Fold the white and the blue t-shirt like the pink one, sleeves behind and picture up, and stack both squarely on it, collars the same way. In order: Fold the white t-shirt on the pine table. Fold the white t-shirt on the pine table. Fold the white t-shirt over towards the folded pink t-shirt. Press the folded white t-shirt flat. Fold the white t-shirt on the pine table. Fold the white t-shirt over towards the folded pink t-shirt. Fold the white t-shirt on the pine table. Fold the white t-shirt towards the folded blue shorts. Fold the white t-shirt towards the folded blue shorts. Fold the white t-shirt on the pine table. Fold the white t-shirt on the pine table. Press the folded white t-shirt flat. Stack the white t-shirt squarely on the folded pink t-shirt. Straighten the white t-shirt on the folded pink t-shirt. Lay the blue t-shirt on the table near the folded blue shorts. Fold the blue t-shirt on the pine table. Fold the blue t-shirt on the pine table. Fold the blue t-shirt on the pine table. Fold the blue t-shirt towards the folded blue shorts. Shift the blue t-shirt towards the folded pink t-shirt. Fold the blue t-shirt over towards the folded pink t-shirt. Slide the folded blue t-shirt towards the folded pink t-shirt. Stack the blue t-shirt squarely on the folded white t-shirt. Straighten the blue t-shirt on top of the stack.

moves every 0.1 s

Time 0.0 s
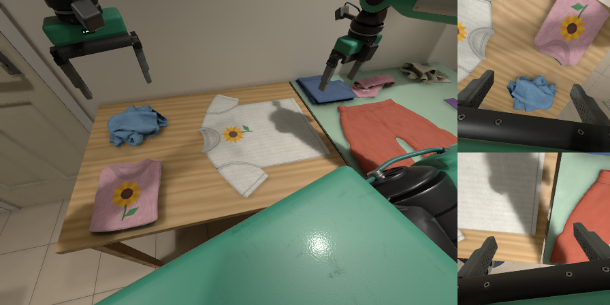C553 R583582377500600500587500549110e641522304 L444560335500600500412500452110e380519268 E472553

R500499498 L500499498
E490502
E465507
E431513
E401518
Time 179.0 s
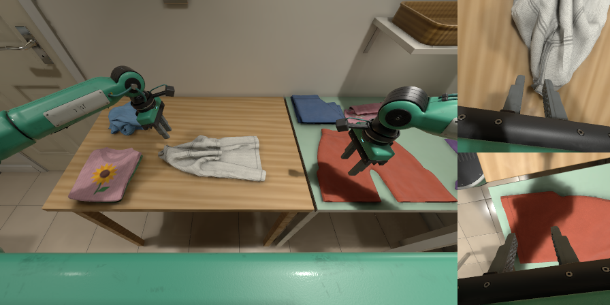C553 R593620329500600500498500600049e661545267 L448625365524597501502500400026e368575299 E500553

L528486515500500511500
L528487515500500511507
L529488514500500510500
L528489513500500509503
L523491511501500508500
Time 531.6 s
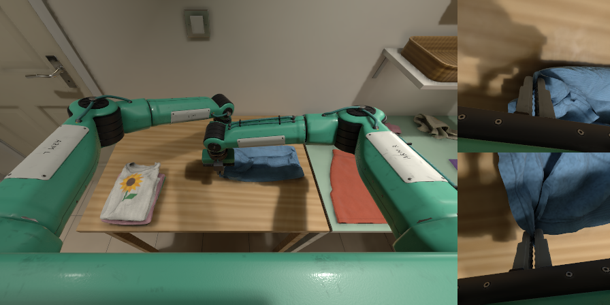C553 R493660346502600503600498503004e581584330 L497662380502600497600498498004e424579328 E500553

R507471498500501502500e513483502 L506474500500499502500
R507471499 L505476500500499502500
R506477499500501501500 L505479500
R505483499 L504485499
R503491499 L502492499
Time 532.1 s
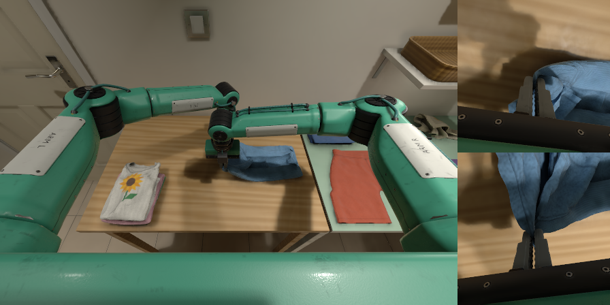C553 R497648346500600504600499502004e587577331 L499651380500600497600500499004e425573330 E500553

hold
hold
hold
R500499499500500501500
hold
R501496499 L501496499
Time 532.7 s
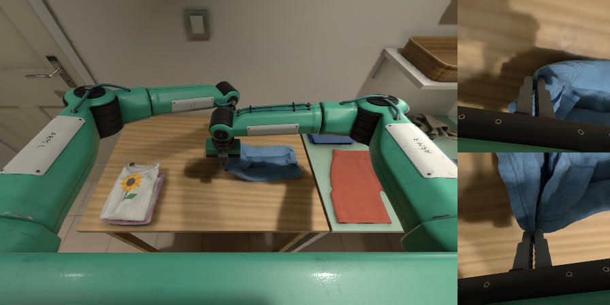C553 R497648346500600503600500502004e588576331 L500651380500600497600500499004e425572330 E500553

R502490499500501500500 L502490499500501501500
R504482499500502500500 L504481499500502501500
R507474499500503500500 L505473499500502500500
R508469499 L506469500500502500500
R507467499500502500500 L505468500500502500500
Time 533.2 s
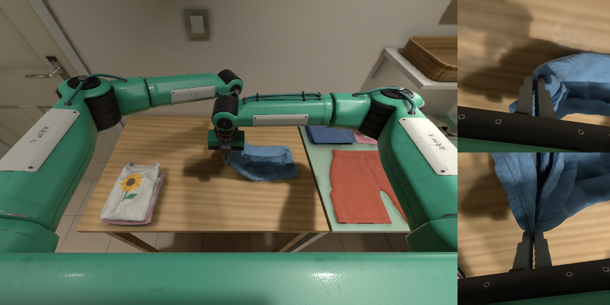C553 R499636346500600503600500498004e591571331 L502640380500600497600500495004e426567331 E500553

R507468499e508483500 L505468500
R506468499500501500500e508481500 L503467500500501500500
R505468499e506482500 L502467500
R504467499e504484500 L501467501
R502467500e503485500 L500467501
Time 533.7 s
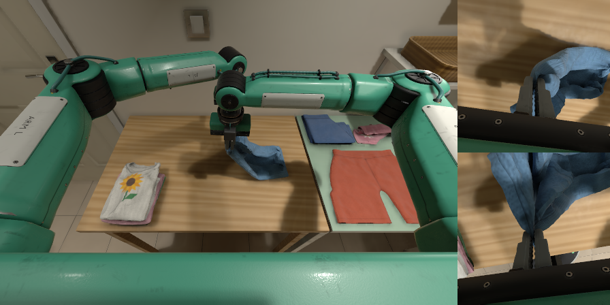C553 R502619346500600503600501497004e595562331 L503623381500600497600500494004e426558331 E500553

R502468500501500500500e502484500 L500467501
R501468501501499500500e502484500 L499467502501499500500
R501467501502498500500e501483500 L498467502501498500500e501492500
R501467502502497500500e501483500 L497467502502497500500e500485499
R501468503502496500500 L496468502502496501500e500480498
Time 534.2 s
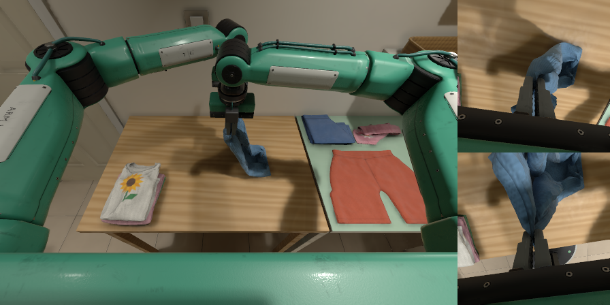C553 R503602347499600506600501501004e596553330 L502606382500600499600500497004e425550331 E500553

R501467503503496500500 L496467503503495500500
R501467504503495500500 L495467503503495500500
R500468504503494499500 L493468503503494500500
R499469505503492499500 L491468502503492500500
R499471506503490499500 L488470502504489499500
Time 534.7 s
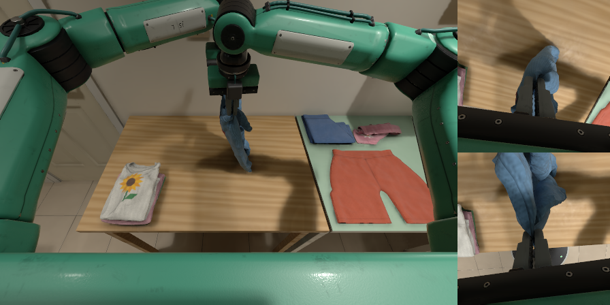C553 R503585350499599511599500512004e596544330 L499589384500600504600500509004e423540329 E500553

R499473507503487499500 L484473501504487499500
R498477507503486499500 L482476501503486499500
R498480507503486499500 L481480500502486499500
R498482507503486499500e497490499 L481482500502486498500
R498484507503485498500 L481484500502485498500
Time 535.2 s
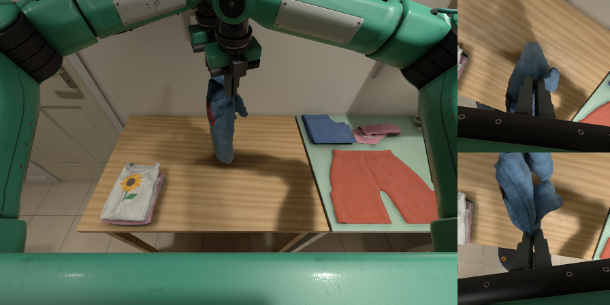C553 R502574354498599515593496537004e594538329 L489578385501600509594496534004e414534326 E500553

R497485506503485498500 L481485500502485498500
R497486506503486498500 L482485500502486498500
R497487507503486498500 L482486500502486498500
R497487507502485498500 L482488499502485498500
R497488507502485498500 L481488499502485498500
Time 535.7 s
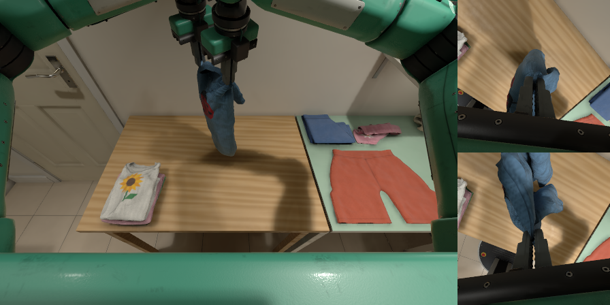C553 R501567358497598519579491560004e592534329 L480571385501599513581491558004e406531322 E500553

R497489507502486498500 L482488499502486498500
R496490508502486497500 L483489498502486498500
R496489509502486497500 L483489498502485497500
R495489509502486498500 L483489498501486497500
R494489509502486498500 L483490497501486497500
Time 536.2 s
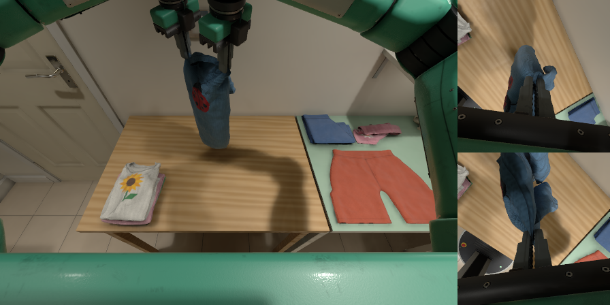C553 R498562363496598521561486578004e589532330 L470566385502599517563486576004e398529318 E500553

R493490510502486497500e489494501 L484490496502486498500
R492490510502485497500e488493501 L483490496502485498500
R492491510502485497500 L484491495501486497500
R492491511502486497500 L484491495501486497500
R490492511502486497500 L484491495501486497500
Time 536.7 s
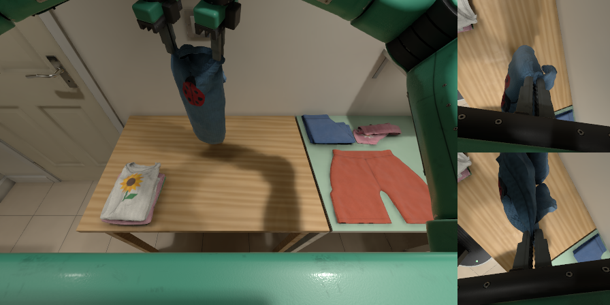C553 R494558369496597523538481591004e583529330 L461561383502598520540481589004e391527314 E500553

R490492511502486497500 L484492495501485497500
R489493511502486497500 L484493494501485497500
R489493512502486497500 L485494494502486497500
R489494512502486497500 L485494493502486497500e488496490
R489495512501486497500 L485495493501486497500e488498490
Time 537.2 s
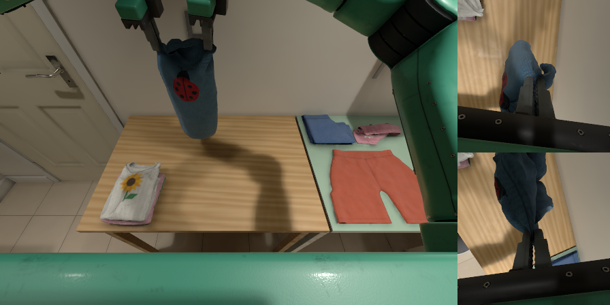C553 R487555376496597524512477597004e575528331 L453558380502597523514477596004e384526308 E500553

R490497511501487497500 L487495493500487497500
R492498509501490498500 L490497495500490497500
R495498505501494499500 L495498496500494498500
R499499501501497500500 L499499497
hold
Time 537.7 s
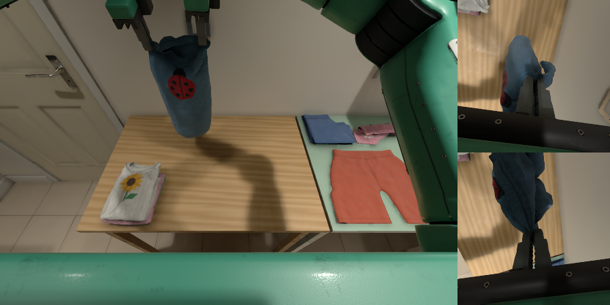C553 R484554380495597524499475597004e569527331 L449558379503597524501476597004e380526305 E500553

hold
hold
hold
hold
hold
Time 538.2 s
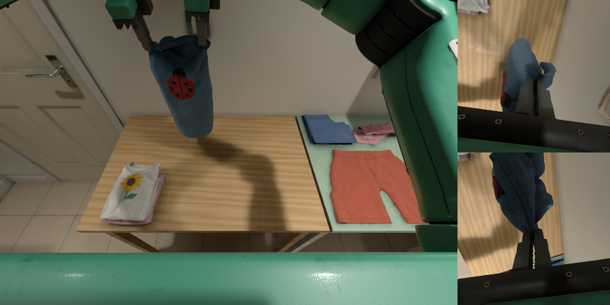C553 R484554380495597524499475597004e570527331 L449558379503597524501476597004e380526305 E500553

hold
hold
hold
L501499499501499500500 B500501500
B496506500
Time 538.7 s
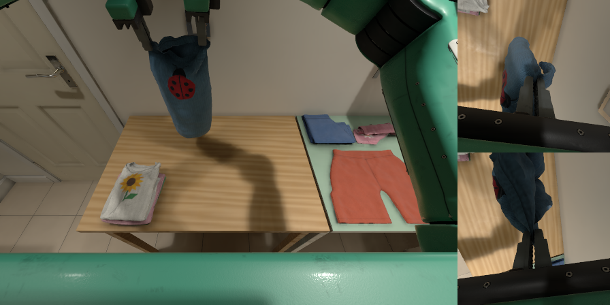C553 R484554380495597524499475597004e569527331 L449558379503597524501476597004e380526305 E500553

B490515500
R499498497 L499498497500500500500 B483527500
B478537501
R495497496500500499500 B473545501
B469551501
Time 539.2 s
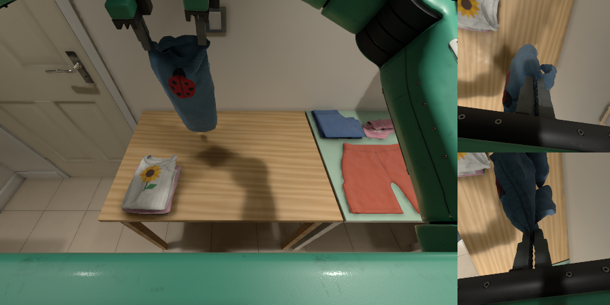C553 R484554379496597524499476597004e572527332 L448557379502597524501476597004e382526306 E500553

B467554500
R501500499 B466555500
B467553501
B470548501
B475541501
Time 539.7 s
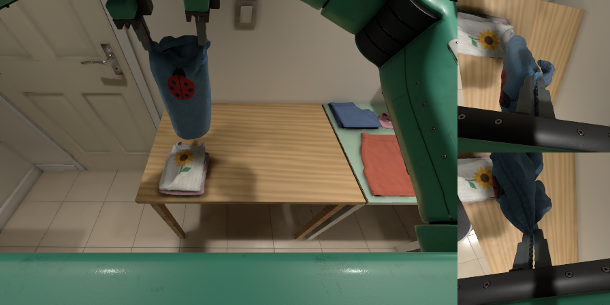C553 R484554380496597524499476597004e572527333 L449558379503597524501476597004e383526307 E500553

B480533501
B486523500
B493511500
hold
hold
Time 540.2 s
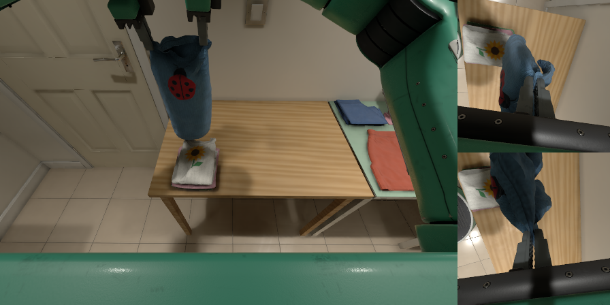C553 R485554380496597524499476597004e570527331 L449558379503597524501476597004e381526306 E500553

hold
hold
hold
hold
hold
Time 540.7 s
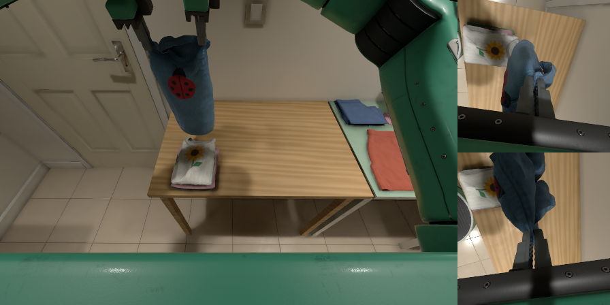C553 R484554380496597524499476597004e570527331 L449558379503597524501476597004e380526305 E500553

hold
R502499499 L502499499
hold
hold
hold
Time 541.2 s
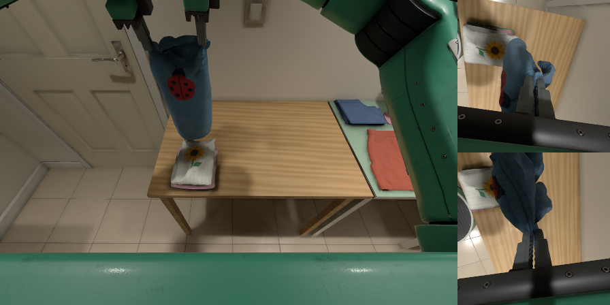C553 R484554380496597524499476597004e569527331 L449558379503597524501476597004e380526305 E500553

hold
hold
hold
hold
hold
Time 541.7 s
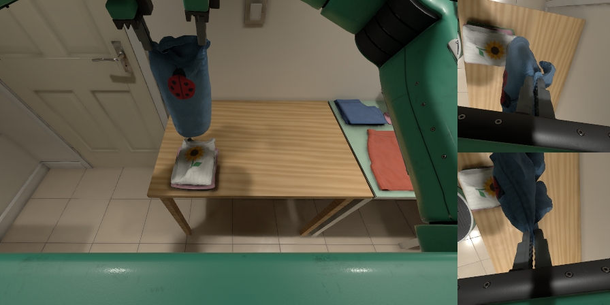C553 R484554380496597524499476597004e569527331 L449558379503597524501476597004e380526305 E500553

hold
hold
hold
hold
hold
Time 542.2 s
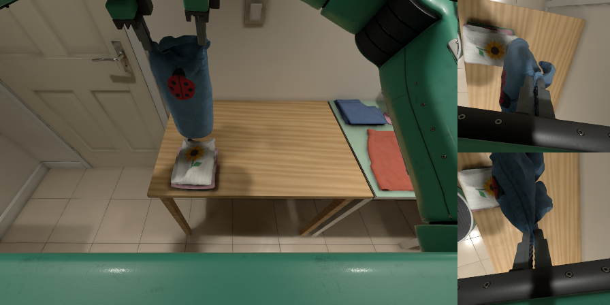C553 R484554380496597524499476597004e569527331 L449558379503597524501476597004e380526305 E500553

hold
hold
hold
hold
hold
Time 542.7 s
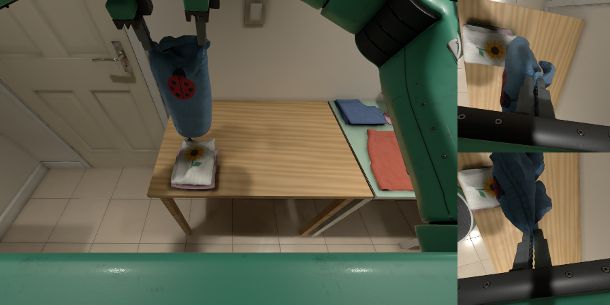C553 R484554380496597524499476597004e569527331 L449558379503597524501476597004e380526305 E500553

hold
hold
hold
hold
hold
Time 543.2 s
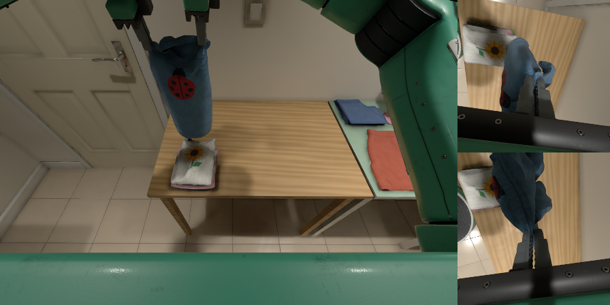C553 R484554380496597524499476597004e569527331 L449558379503597524501476597004e380526305 E500553

hold
hold
hold
hold
hold
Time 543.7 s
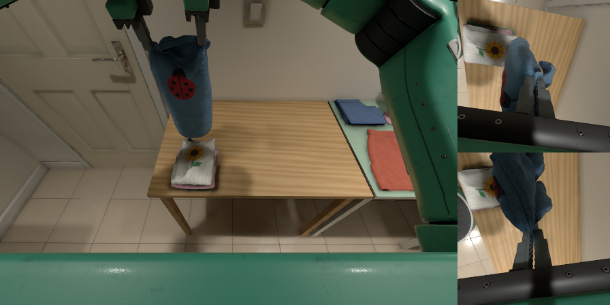C553 R484554380496597524499476597004e569527331 L449558379503597524501476597004e380526305 E500553

hold
hold
hold
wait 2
R501500499 L501499499
R502503501 L501503501
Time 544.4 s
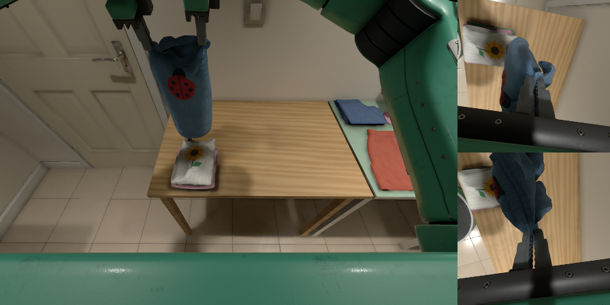C553 R484554380496597524499476597004e569527331 L449558379503597524501476597004e380526305 E500553

R502508503 L502508503
R502514504 L503514505
R502518504 L503518504500501500500
R503519498 L503519498
R503517490500500500500 L502517491
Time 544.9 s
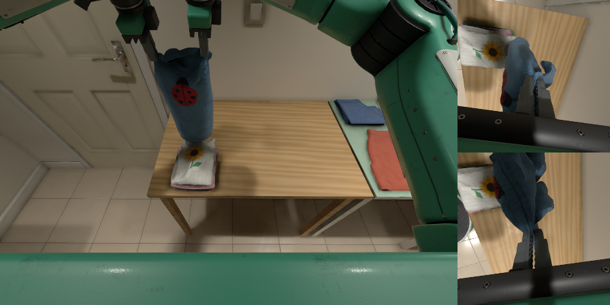C553 R484563381496597524499476597004e570532332 L449567380503597524502476597004e380530306 E500553

R502513482 L502513483
R502510478 L501510479
R501509477 L501509478
R501509479e506503500 L501510478
R501511480 L501511479
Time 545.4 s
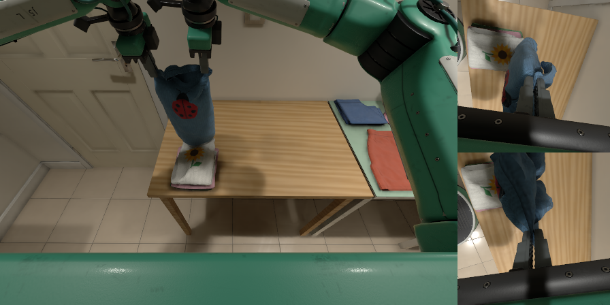C553 R485569371496597524499475597004e575535333 L450573370503597524502476597004e374532303 E500553

R501513480 L501513480
R501514480499500500500 L501513481
R502514480 L502514481
R502514481499500500500 L501514481499500500500
R501514481 L501514481e494504495
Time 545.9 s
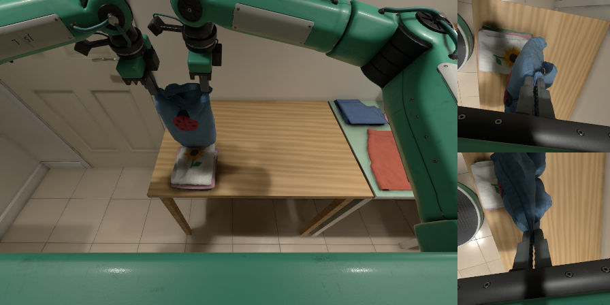C553 R485577361496597523500476597004e578538333 L450581361503597523502476597004e370536299 E500553

R501514481499500500500 L501514481499500500500e494503495
R501515481498499500500 L501514482499500500500
R501516482 L501515482498500500500
R501516483498500500500 L501516482
R501516483 L501516483498500500500
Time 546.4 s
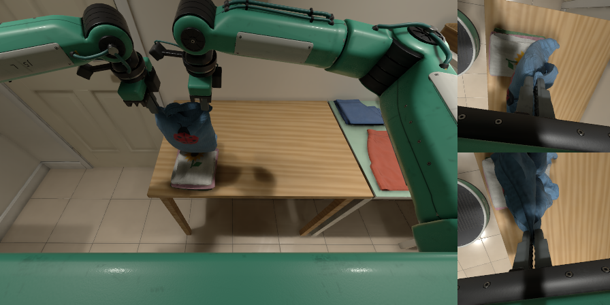C553 R485586352496598521499479598004e580543334 L450590352503598521502478598004e366539296 E500553

R501516482498500500500 L501516483498500500500
R501516482498499500500 L501517483498500500500
R501516483498500500500 L501516482498500500500
R501517483498500500500 L501516482498500500500
R501516482498500500500e502506500 L501516482498500500500
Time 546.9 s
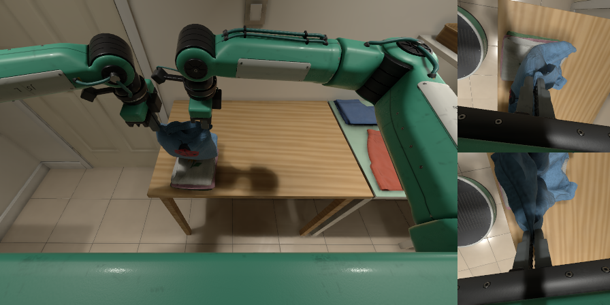C553 R485595344496598518499482598004e580549334 L450599343503598518502482598004e364543294 E500553

R501516482497499500500e501507500 L501516483497500500500e497505498
R501515482497499500500 L501515482497500500500
R501515482497500500500 L501515482497500500500
R501516481497500500500 L501516481497500500500
R501515482496500500500 L501515482497500500500
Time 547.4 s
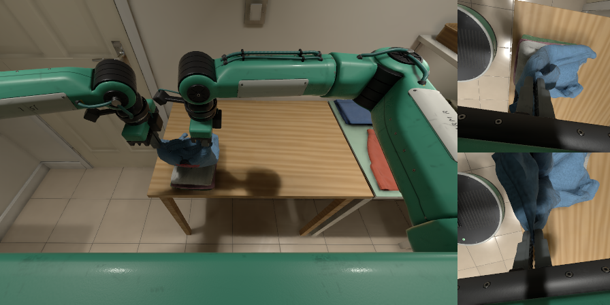C553 R485604335496599513499487599004e580553334 L450608334503599513502487599004e362546293 E500553

R501515482496500500500 L501515482496500500500
R501512485497500500500 L502512485
R501508489 L501508489498500500500
R501504493499499500500 L501504494
L501501497
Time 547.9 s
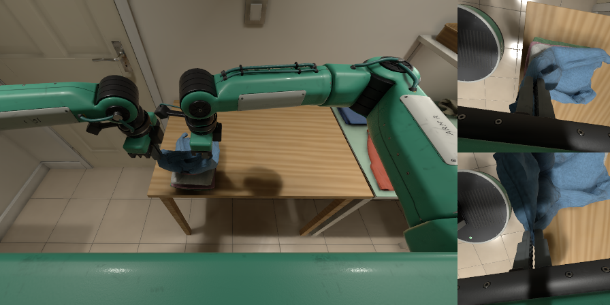C553 R485609329496600509499491600004e580557335 L450613329504600509502491600004e361549292 E500553

hold
hold
hold
hold
R502499499
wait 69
R501496498 L501495498
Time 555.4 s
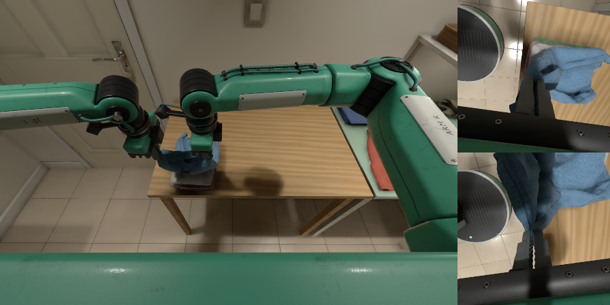C553 R485609329496600509499491600004e580557334 L450613329504600509502491600004e362549292 E500553

R501492497501500500500 L500491497
R500488496 L500487496501499500500
R500486496502500500500 L501485495502499501500
R500485496502500500500 L501483495502500501500
R501485496502500500500 L501482496502500500500e499490497
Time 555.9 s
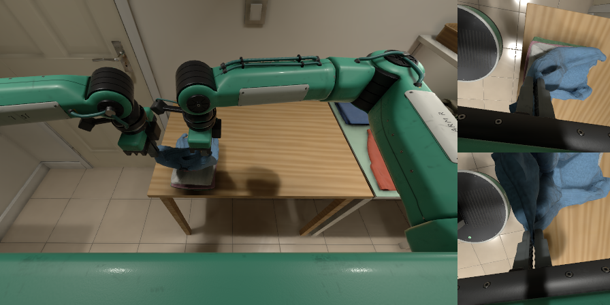C553 R485603328497599511499489599004e579554335 L450606327503599511502489599004e361547291 E500553

R501484497502500500500 L501482497502500500500
R500484498502500500500 L501482498502500500500
R501484498502500500500 L501482499502500500500
R501484499503500500500 L501482499502500500500
R501484499503500501500 L501482499502500500500
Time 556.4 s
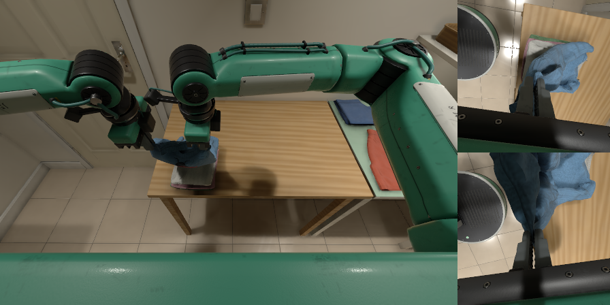C553 R485595327497599515499485599004e579549334 L450598327503599515502485599004e360542289 E500553

R501484500503500501500 L501482500503500500500
R501483500503500500500 L501482500503500500500
R501484500 L501483500503499500500
R501487500502500500500 L501486501
R501490500502500500500 L501490501502500500500
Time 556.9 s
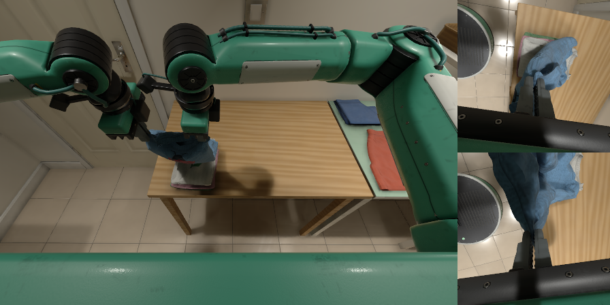C553 R485588328496598520500480598004e578544334 L450589328503598520501480598004e360539288 E500553

L502494500
R501498499
hold
hold
hold
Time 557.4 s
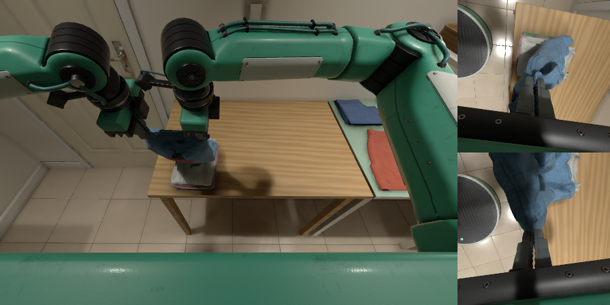C553 R485586328496598521500479598004e578543334 L450588328503598521502479598004e360539288 E500553

hold
L502499498
hold
hold
hold
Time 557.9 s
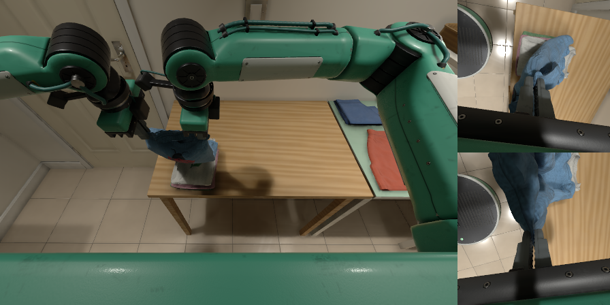C553 R485586328496598521500479598004e578543334 L450588328503598521502479598004e360539288 E500553

hold
hold
hold
R504499499 L504497499
R508499499 L508495499
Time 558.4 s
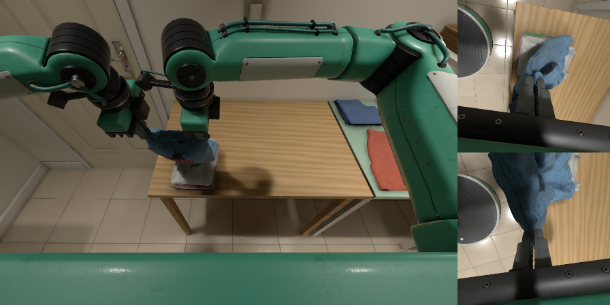C553 R485586328496598521500479598004e579543334 L451588328503598521502479598004e361539288 E500553

R514499498500499500500 L513493498
R516500497 L515494498e511491511
R512503497 L511500497
R506507496499500500500 L505507496499500500500
R501510496 L500512496
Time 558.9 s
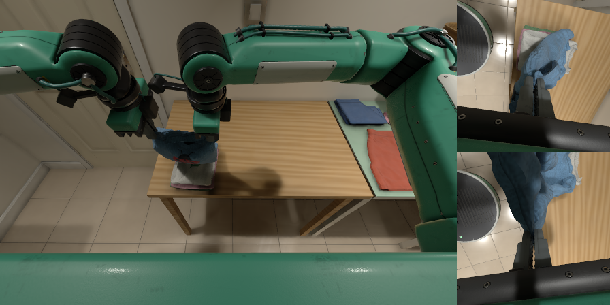C553 R490588327496598520499480598004e583544333 L455587327503598520502480598004e364536292 E500553

R498512496499500500500e500506501 L498515497498500500500
R497513496498499500500e498506501 L498516497498500500500
R498513497498499500500 L498516497498500500500
R499513498498500500500 L498516497498500500500
R498512498498500500500 L498515497498500500500
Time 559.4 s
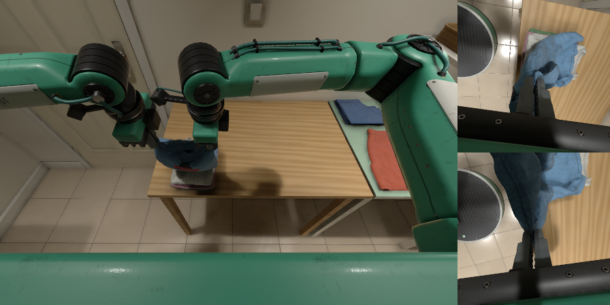C553 R489595326496599517499483599004e583548334 L454596326503599517502483599004e363541292 E500553

R498513498498500500500 L498516498498500500500
R498514499498500500500 L498516499498500500500
R498514499498500500500 L498516499498500500500
R498513499498499501500 L498516499498500500500
R498514499497499501500 L498516499497500500500
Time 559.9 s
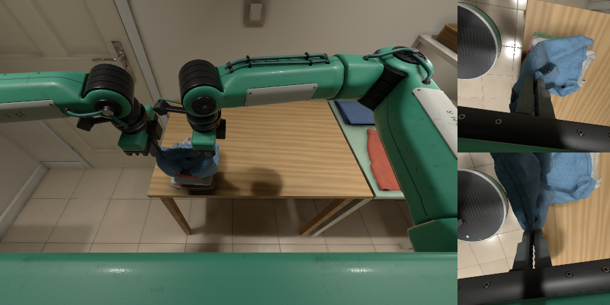C553 R488603326496599513498487599004e582553334 L452605326504599513502487599004e362546292 E500553

R499514500497500500500 L499516499497500501500
R499514500497500500500 L499516500498500501500e501506503
R498514500497500500500 L498515500498500500500e501504501
R499511500 L498512500498500500500
R499507499499500500500 L499508500498500500500
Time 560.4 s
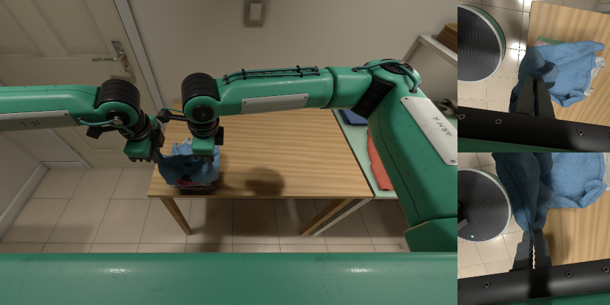C553 R486610327497600508499492600004e581559334 L451614326503600508502492600004e362548292 E500553

R500503499 L501504499
hold
L501499499
hold
hold
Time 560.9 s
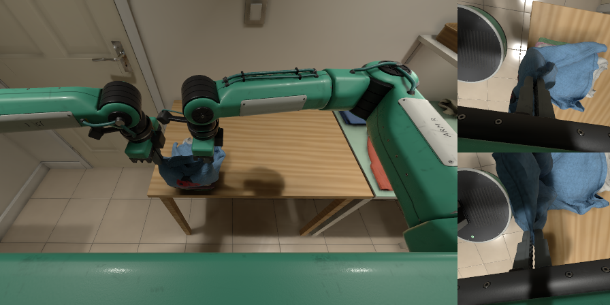C553 R486611327496600507499493600004e581559334 L451615326503600507502493600004e362549293 E500553

hold
hold
hold
hold
hold
